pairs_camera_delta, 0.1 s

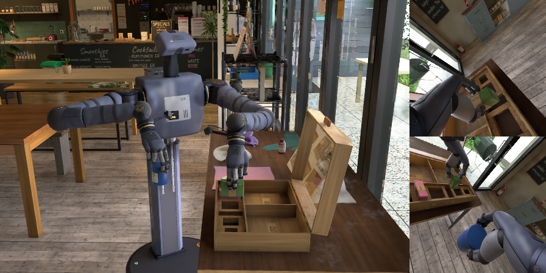R -166 113 1492, 2 96 29, 52 24 -82, 52, tips 15 12 124, 24 79 125, 6 79 125, -10 43 56, -22 42 51. L 96 166 1431, 1 95 30, 5 -30 95, 23, tips 15 -27 124, 23 -65 125, 6 -65 126, -10 -43 56, -22 -42 50. Base. Camera 743, -2 -95 -30

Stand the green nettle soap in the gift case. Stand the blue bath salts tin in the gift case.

R: position x=+0 y=-1 z=+0 grip=-15 thumb thumb_x=+1 thumb_y=+17 thumb_z=-2 index index_x=-1 index_y=-9 index_z=-1 middle middle_x=+0 middle_y=-8 middle_z=-2 ring ring_x=+0 ring_y=+0 ring_z=+0 little little_x=+1 little_y=+0 little_z=+0 | L: position x=-3 y=+35 z=+0 rotation rx=-0.3 ry=-0.3 rz=-0.4 grip=-15 thumb thumb_x=+1 thumb_y=-15 thumb_z=-4 index index_x=-1 index_y=+8 index_z=-2 middle middle_x=+0 middle_y=+7 middle_z=-3 ring ring_x=+0 ring_y=+0 ring_z=+0 little little_x=+1 little_y=+0 little_z=+0 | base forward=+0 left=+0 turn_left=+0.0
